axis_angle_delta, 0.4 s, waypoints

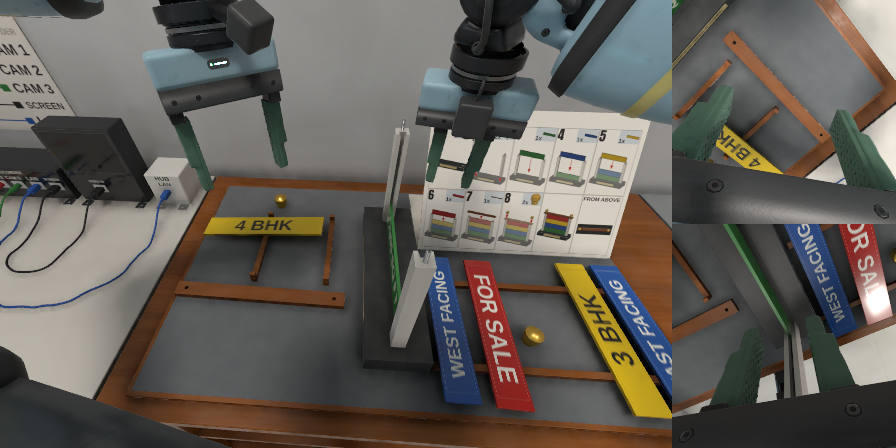R 546 -38 312, 1 0 -100, -5 -100 0, 34. L 442 197 353, -15 -14 -98, -71 71 0, 76. Base. Head 15 46. Camera 189 21 559, 67 18 -72, 26 -97 0

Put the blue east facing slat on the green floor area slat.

right position: -0.3 -9.5 -1.5; rotation: 0.01 0.01 -1.00 33.8; gripper: 4.4
left position: 0.0 0.0 0.0
base: 0.0 0.0 0.0
